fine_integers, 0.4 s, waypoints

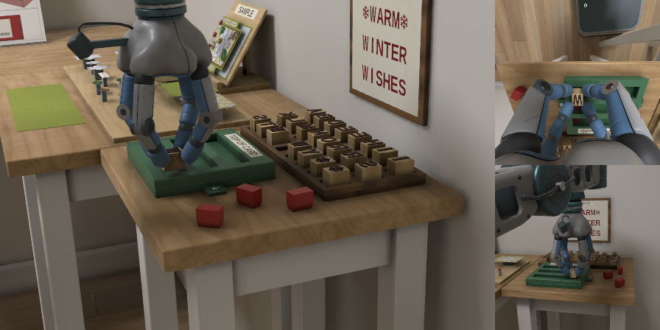R 432 -250 54, 0 0 -100, 76 65 0, 30, tips 0 -24 158, 24 0 157, 0 24 157, -24 0 158. Base. Camera 155 -1108 337, 38 86 -33, 91 -41 -4
43216,-25044,5362,13222,28488,-8,2983,0,-2438,15751,2417,0,15742,0,2444,15726,-2414,0,15798,0,0,0

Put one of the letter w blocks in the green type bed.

43133,-25226,4362,13346,28430,-7,2613,0,-2310,15668,2258,0,15677,0,2144,15726,-2250,0,15758,4,0,4
